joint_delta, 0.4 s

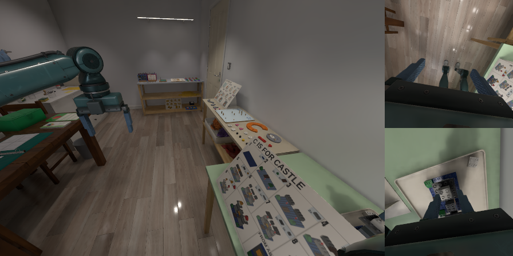R joints 52 116 -79 93 -74 66 -20, 200 -651 145, 0 0 -100, -10 -100 0, 40. L joints 108 31 -90 74 103 -103 44, 533 184 345, 0 0 -100, 0 -100 0, 110. Torso joints 399. Base. Camera 118 -16 572, 85 -16 -51, -19 -98 0

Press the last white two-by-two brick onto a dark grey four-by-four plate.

R495356511236520537509500 L501500500499500499500500 T499 B500500500
